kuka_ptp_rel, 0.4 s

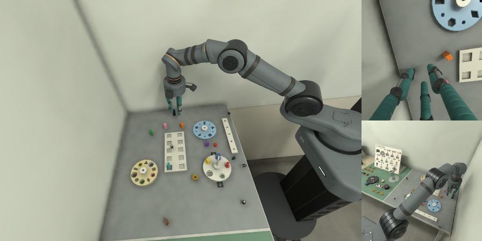R joints 38 -13 56 52 -23 80 -82, 646 -315 69, 6 -4 -100, -56 82 -6, 36. Torso joints 747. Base. Camera 597 338 711, 3 -67 -74, -100 5 -9

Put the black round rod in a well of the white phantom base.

PTP_REL {A1 -2.81, A2 5.74, A3 8.08, A4 -15.60, A5 -3.20, A6 9.06, A7 -6.38}
